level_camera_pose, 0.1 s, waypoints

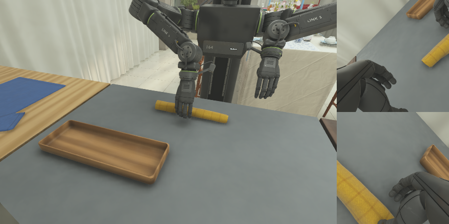R 78 372 575, 8 97 23, -24 24 -94, 42, tips 13 12 104, 18 66 105, 3 66 105, -11 67 102, -23 68 92. L 319 300 588, 0 100 0, 36 0 93, 46, tips 12 -10 104, 18 -69 105, 3 -69 106, -11 -69 102, -23 -70 92. Base. Camera 403, 0 55 83, 100 0 0
R520593394508597523476524406042t500500500i500500500m500500500r500500500l500500500 L580575397500600500536500593046t500500500i500500500m500500500r500500500l500500500 B500500500

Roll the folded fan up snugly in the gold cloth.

R521591397502600507475507403049t500496500i500502500m500502500r500503500l500502500
